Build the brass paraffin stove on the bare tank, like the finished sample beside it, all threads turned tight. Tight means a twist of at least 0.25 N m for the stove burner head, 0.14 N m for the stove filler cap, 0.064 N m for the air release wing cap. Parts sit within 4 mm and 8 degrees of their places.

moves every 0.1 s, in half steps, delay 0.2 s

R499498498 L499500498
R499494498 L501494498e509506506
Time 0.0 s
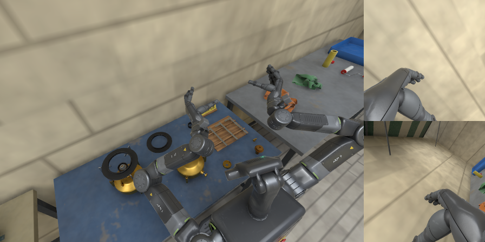C547 R583610417442483580581474553096t515488623i521606624m504606625r487607622l472604602e665637352 L518615389556489582583514446096t515512623i521394624m504394625r487393622l472396602e454677328

R501484496e501480490 L501482496e526514517
R502470494502500501500e501462482 L502470494502500501500e540514521
R502458492e499448479 L502460494e545506518
R502448494e499440479 L502448494e550494515
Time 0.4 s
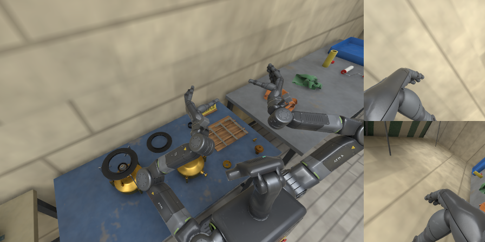C547 R583608416442483579581474553096t515488623i521606624m504606625r487607622l472604602e665635351 L518612389556489582583514446096t515512623i521394624m504394625r487393622l472396602e457678329

R501444496e499436481 L501444496e548484513
R499448498e496436482 L498448499e542480507
R498454499e497442487 L498456501e534480503
R498460501e498446491 L498460499e527480499
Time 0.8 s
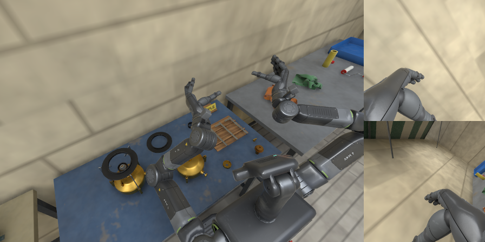C547 R584596415442482579581474553096t515488623i521606624m504606625r487607622l472604602e665620346 L518600388556488582583515446096t515512623i521394624m504394625r487393622l472396602e469675333

R498460499e498446493 L498460499e525476498
R498458499e498446493 L498458499e527476499
R498456499e498446493 L498458499e529474499
R498454501e496446493 L498456501e531472502
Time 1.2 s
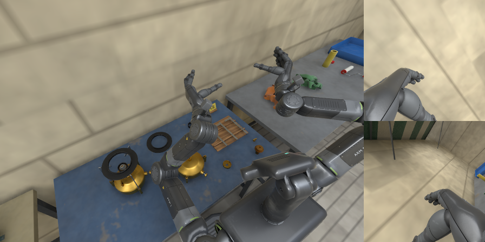C547 R584588416442482579581474553096t515488623i521606624m504606625r487607622l472604602e664611345 L518593388556488582583515446096t515512623i521394624m504394625r487393622l472396602e473672333

R496460501e497448495 L496460501e527474501
R496460501e497450495 L496460501e529474501
R498460499e497450495 L498458499e531472502
R498460499e499450496 L498460499e534474503
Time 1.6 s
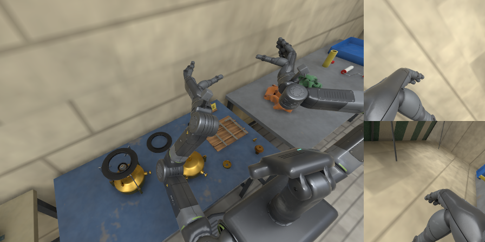C547 R583580416442482579581474553096t515488623i521606624m504606625r487607622l472604602e663600343 L518584389556488582583515446096t515512623i521394624m504394625r487393622l472396602e479666333

R498458501498500499500e497450497 L498460501e538474504
R496462501e499452498 L498464501498500499500e542478505
R496472501e498458501 L498474501e541486502
Re499474502 L498486499e540498504
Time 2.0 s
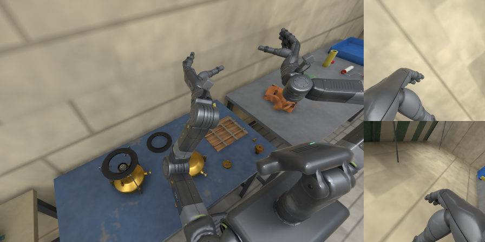C547 R583571416442483580581475553096t515488623i521606624m504606625r487607622l472604602e663590342 L518575389556488582583515446096t515512623i521394624m504394625r487393622l472396602e486661333

R498496499 L496496501e530506504
L498500499
hold
hold
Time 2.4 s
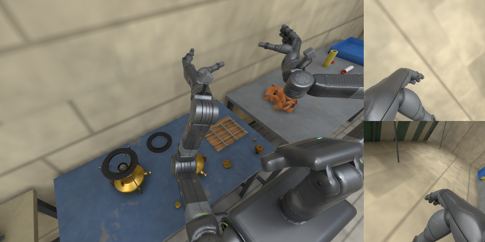C547 R583569417442483580581475553096t515488623i521606624m504606625r487607622l472604602e663584343 L518573390556489582583514446096t515512623i521394624m504394625r487393622l472396602e493660334

hold
E510504
E535512
E564522
E584529
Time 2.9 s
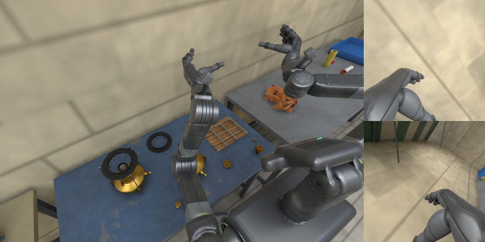C547 R583569417442483580581475553096t515488623i521606624m504606625r487607622l472604602e663584342 L518573390556489582583514446096t515512623i521394624m504394625r487393622l472396602e494660334

E583529
E560521
hold
hold
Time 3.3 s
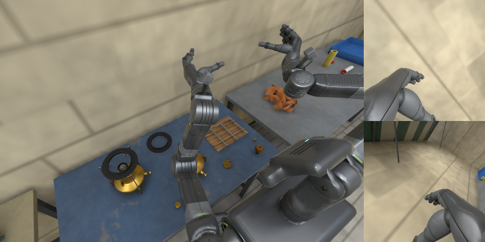C547 R583569417442483580581475553096t515488623i521606624m504606625r487607622l472604602e663584342 L518573390556489582583514446096t515512623i521394624m504394625r487393622l472396602e494659334

hold
hold
hold
hold
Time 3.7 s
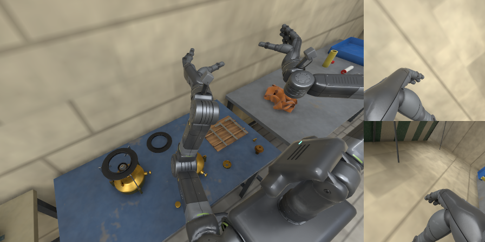C547 R583569417442483580581475553096t515488623i521606624m504606625r487607622l472604602e663584342 L518573390556489582583514446096t515512623i521394624m504394625r487393622l472396602e494659334

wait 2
Ri501500500m501500500r500484501l500495502
Ri502500500r500456492l502471507
Rm502500500r502438465l506442491
Ri502500500r503452448l507441463
Rr502478457l505467455
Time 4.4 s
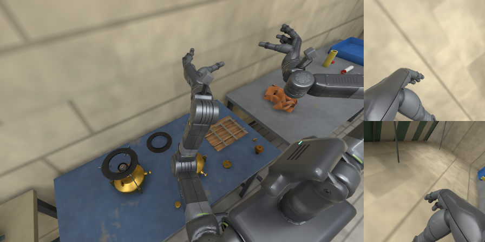C547 R583569417442483580581475553096t515488623i522605624m505606625r487575619l473586608e663584342 L518573390556489582583514446096t515512623i521394624m504394625r487393622l472396602e494659334

Rl501493466
Rr500500495l500500489
Rr500500498l501500498
Rr500500498l500500498 Li499500500m500504500
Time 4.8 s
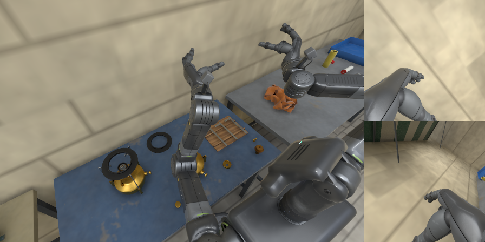C547 R583569417442483580581475553096t515488623i524605624m506606625r490540570l478539563e663584342 L518573390556489582583514446096t515512623i521394624m504394625r487393622l472396602e494659334

Rr500500498l500500498 Li498500500m500524497r500516501l500505502
Rr500500498l500500498 Li496500500m501551480r500543492l502529507
Li495500500m502555456r502562465l506558491
Rr500501499 Lm502535456r503548448l507559463
Lm501513473l505533455
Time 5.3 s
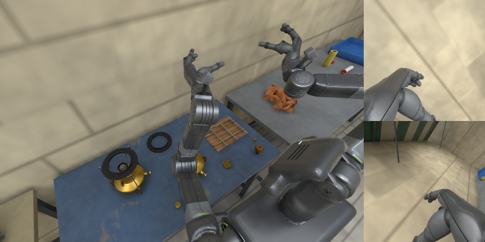C547 R583569417442483580581475553096t515488623i524605624m506606625r490540567l479539560e663584342 L518573390556489582583514446089t515512623i519394624m504421621r487412622l472405606e494659334

Ll501507466
Lm500501495l500500489
Lr500500495l500500495
L498490499e492490501
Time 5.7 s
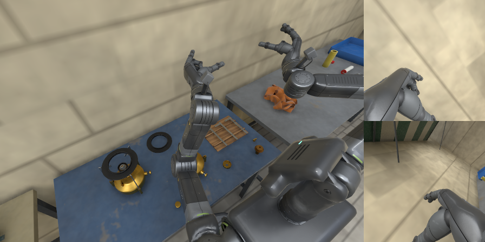C547 R583569417442483580581475553096t515488623i524605624m506606625r490540566l479539560e663584342 L518573389556489582583514446071t515512623i515396624m506457578r490460571l479461565e494659334

L498478499e483474502
L497460498e470452502
L498446496e457434499
L497448498e455436495
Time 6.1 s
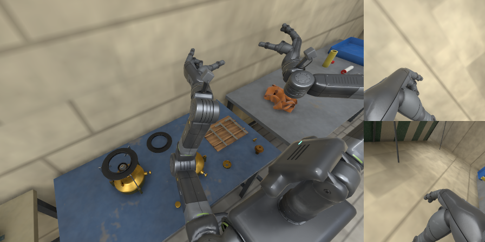C547 R583569417442483580581475553096t515488623i524605624m506606625r490540566l479539560e663584342 L518571390556489582583514446071t515512623i515396624m506457574r490460566l478461560e492657334

L497462498e471450495
L498478499e487474497
hold
hold
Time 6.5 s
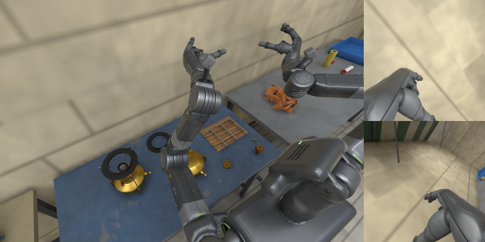C547 R583568417442483580581475553096t515488623i524605624m506606625r490540566l479539560e663584342 L517561389556489582583514446071t515512623i515396624m506457574r490460566l478461560e485645334

hold
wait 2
L497500498
L495500496
hold
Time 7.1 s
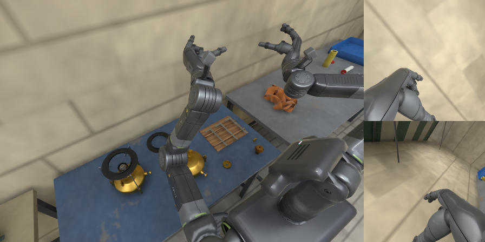C547 R583569417442483580581475553096t515488623i524605624m506606625r490540566l479539560e663584342 L518561390556489582583514446071t515512623i515396624m506457574r490460566l478461560e484644334

L497498498
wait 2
L498500499
L493504499500498500500
L480510502499496504500
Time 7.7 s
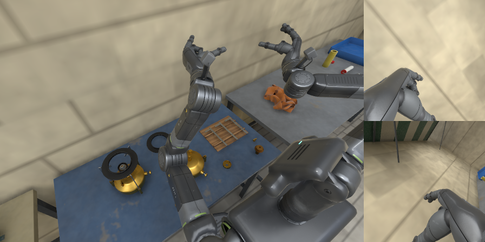C547 R583569417442483580581475553096t515488623i524605624m506606625r490540566l479539560e663584342 L517560389556489582583514446071t515512623i515396624m506457574r490460566l478461560e484644334

L464520507498494509500e466514485
L447528509499492514500
L433540510498490519500
L422550512495488522500e436532462
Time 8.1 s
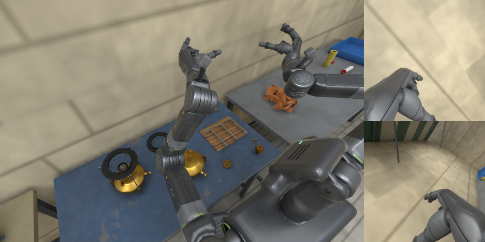C547 R583569417442483580581475553096t515488623i524605624m506606625r490540566l479539560e663584342 L512564391553492584584517448071t515512623i515396624m506457574r490460566l478461560e481645332

L412560511493484525500e425534450
L403570507489484530500e421538439
L398580500487484533500e424542429
L396590496484484536500e423542418
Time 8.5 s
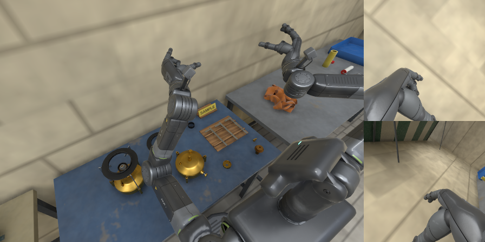C547 R583569417442483580581475553096t515488623i524605624m506606625r490540566l479539560e663584342 L496575393545504589585530456071t515512623i515396624m506457574r490460566l478461560e468652325

L395596490483484537500e424538406
L397600484480486538500e431532401
L400602474477486538500e437526393
L408604468476488537500e443520388
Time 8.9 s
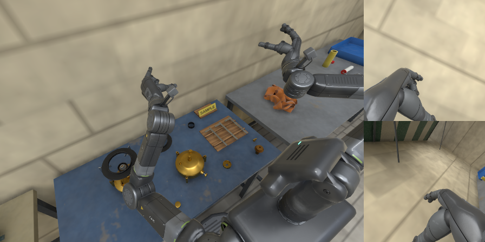C547 R583568417442483580581474553096t515488623i524605624m506606625r490540566l479539560e663584342 L471598392529527592578548461071t515512623i515396624m506457574r490460566l478461560e449662302

L413600461474490536500e452512387
L421596458473492534500e461504389
L431588455472494532500e470496397
L437582454475496528500e478492403
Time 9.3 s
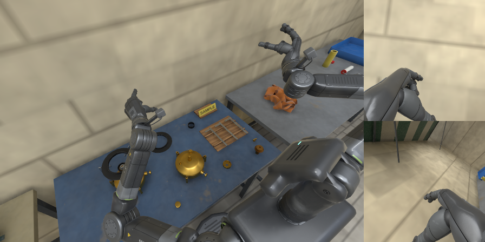C547 R583568417442483580581474553096t515488623i524605624m506606625r490540566l479539560e663584342 L452620384512549586567560456071t515512623i515396624m506457574r490460566l478461560e438665279

L448572456477498525500e483490412
L457562458478498521500e488486426
L466548465482498516500e492484443
L474536472487498513500
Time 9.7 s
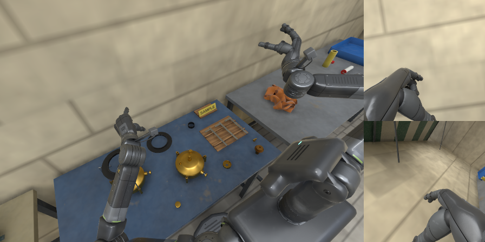C547 R583569417442483580581474553096t515488623i524605624m506606625r490540566l479539560e663584342 L441635376501563578557563448071t515512623i515396624m506457574r490460566l478461560e435664264

L483524479490500510500
L492514488
hold
hold
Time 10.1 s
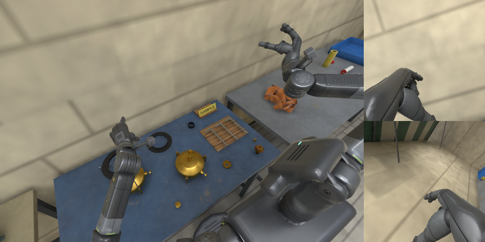C547 R583568416442483580581474553096t515488623i524605624m506606625r490540566l479539560e663584342 L436642370495570572552563443071t515512623i515396624m506457574r490460566l478461560e434661253

hold
hold
hold
L500500503
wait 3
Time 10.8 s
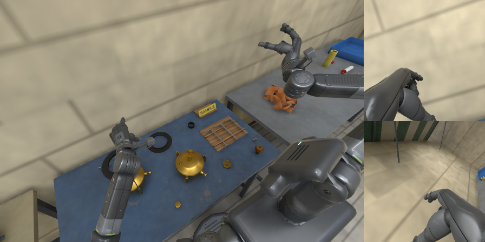C547 R583568416442483580581474553096t515488623i524605624m506606625r490540566l479539560e663584342 L436642370495570572553563443071t515512623i515396624m506457574r490460566l478461560e434662253

hold
R502504504497500500500
R505514509493498502500
R509528517487494507500e512514504
R511544524478490511500e517520504
R513560531469488516500e521526506
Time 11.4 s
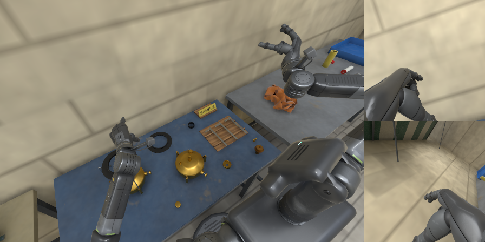C547 R583570418441485580580477555096t515488623i524605624m506606625r490540566l479539560e664586343 L436642370495570572553563443071t515512623i515396624m506457574r490460566l478461560e434661253

R514576534463486521500e524534509
R511590534456482529500e528542510
R508602532452480538500e533552513
R503610525445476546500e534562515
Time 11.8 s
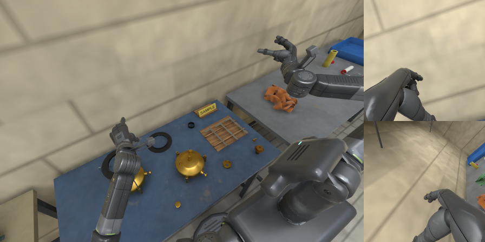C547 R586584424435495576576502565096t515488623i524605624m506606625r490540566l479539560e669592345 L436642370495570572553563443071t515512623i515396624m506457574r490460566l478461560e434662253

R492616517439474557500e536570516
R481614505436472567500e532578518
R465608495430472577500e528586522
R450596483428470586500e523596526
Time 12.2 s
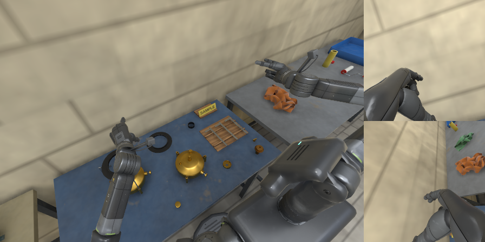C547 R585605428425498566558546567096t515488623i524605624m506606625r490540566l479539560e674603347 L436642370495570572552563443071t515512623i515396624m506457574r490460566l478461560e434662253

R436582474424470595500e515602530
R425562466420470600500e503606535
R419542463415472603500e493608541
R416522464411472605500e479608545
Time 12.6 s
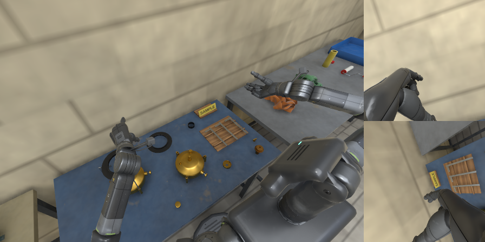C547 R575624425419480555501593536096t515488623i524605624m506606625r490540566l479539560e679622353 L436642370495570572552563443071t515512623i515396624m506457574r490460566l478461560e434662254

R416510471405474609500e468610546
R419502479399476607500e453604549
R419502486394478600500
R415508494391480592500
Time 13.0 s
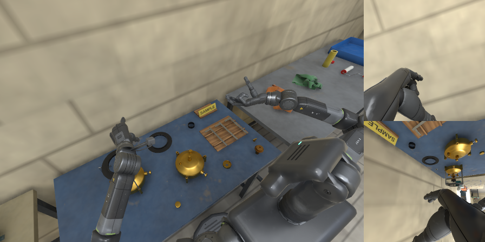C547 R559629418433458561432568472096t515488623i524605624m506606625r490540566l479539560e675645361 L436642370495570572552563443071t515512623i515396624m506457574r490460566l478461560e434661253

R408522496385480582500
R397540494383482570500
R387558484384482556500
R377578465385482541500e384554543
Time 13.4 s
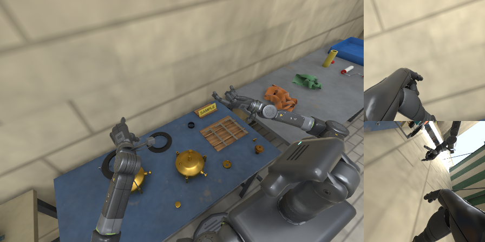C547 R542632417447476581422476442096t515488623i524605624m506606625r490540566l479539560e660664372 L436642370495570571553563443071t515512623i515396624m506457574r490460566l478461560e434662254

R370592442386484527500e380538537
R371602418394484510500e381522533 L501498498
R377608394401484495500e381514527
R392612375411486483500e383504522
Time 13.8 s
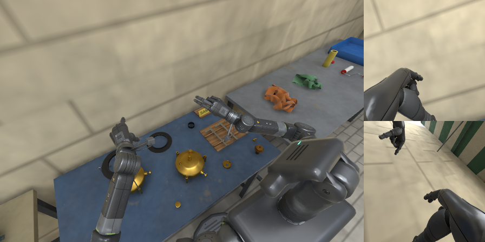C547 R516649410438526574444419481096t515488623i524605624m506606625r490540566l479539560e637675382 L436642370495570571553563443071t515512623i515396624m506457574r490460566l478461560e434662254

R412610360423488472500e385494516
R436606356435490463500e393486509
R460602355447490458500e399482504
R483594364459492455500e408478500
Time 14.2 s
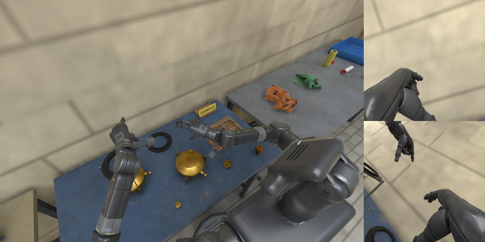C547 R491677380439573531434432531096t515488623i524605624m506606625r490540566l479539560e606676386 L436642370495570571553563443071t515512623i515396624m506457574r490460566l478461560e434661254

R502586376468494454500e414476495
R515574392477496456500e421474493
R525564408485496458500e431476491
R532554425493498461500e441476491
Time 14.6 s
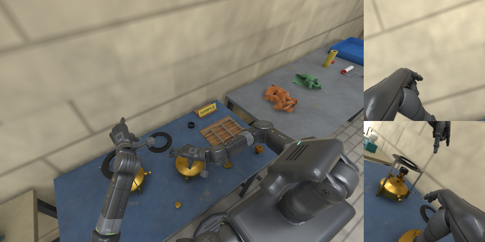C547 R489695354462592507417462542096t515488623i524605624m506606625r490540566l479539560e592673386 L436642370495570571553563443071t515512623i515396624m506457574r490460566l478461560e434662254

R532542444496498466500e452480490
R529534457498498473500e462484490
R525526469499500479500e472488493
R518514481501500486500e480488497
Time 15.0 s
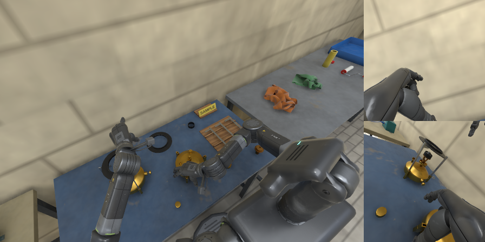C547 R496709337491600500409492542096t515488623i524605624m506606625r490540566l479539560e578668383 L436642370495570572553563443071t515512623i515396624m506457574r490460566l478461560e434661254

R512506492501500493500
R505502497
hold
hold
